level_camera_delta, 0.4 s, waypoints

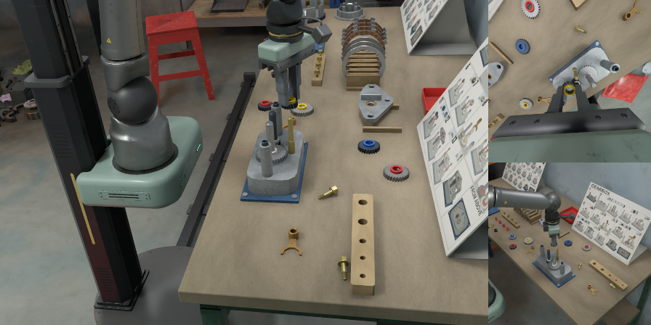R 47 477 954, 0 100 0, -68 0 -73, 23. Camera 638, -5 55 84, 100 9 0

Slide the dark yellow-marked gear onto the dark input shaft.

R466502505500514500478
